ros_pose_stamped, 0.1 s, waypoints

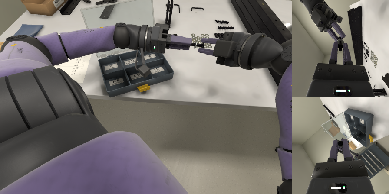R 427 193 165, 7 90 -43, -44 -36 -82, 14. L 398 232 162, 63 -78 -1, 31 26 -91, 13. Camera 109 56 405, 34 41 -85, 76 -65 0
right_pose: {position: {x: 0.4271, y: 0.1927, z: 0.1650}, orientation: {x: -0.819, y: 0.210, z: 0.094, w: 0.525}}
right_gripper: {position: 0.0136}
left_pose: {position: {x: 0.3984, y: 0.2323, z: 0.1621}, orientation: {x: -0.093, y: 0.703, z: -0.601, w: 0.369}}
left_gripper: {position: 0.0133}

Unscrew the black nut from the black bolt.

right_pose: {position: {x: 0.4271, y: 0.1930, z: 0.1658}, orientation: {x: -0.820, y: 0.209, z: 0.097, w: 0.524}}
right_gripper: {position: 0.0000}
left_pose: {position: {x: 0.3981, y: 0.2314, z: 0.1621}, orientation: {x: -0.091, y: 0.704, z: -0.599, w: 0.371}}
left_gripper: {position: 0.0209}
